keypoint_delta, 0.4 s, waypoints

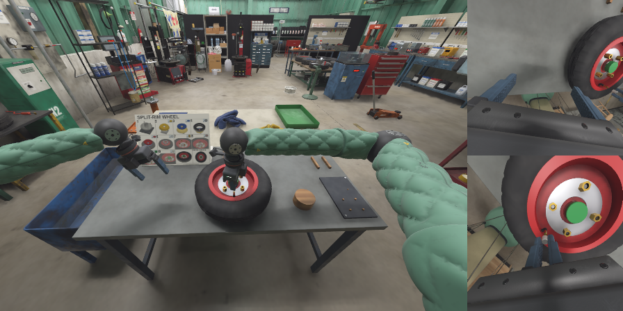R 2 480 401, 0 100 0, 28 0 96, 12. L -323 458 441, 34 94 1, 94 -34 -1, 110. Base. Camera 1426, 0 63 77, 100 0 0

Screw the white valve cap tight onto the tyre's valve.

R502500500502501505499501496 L500500500500500500500500500 B500500500
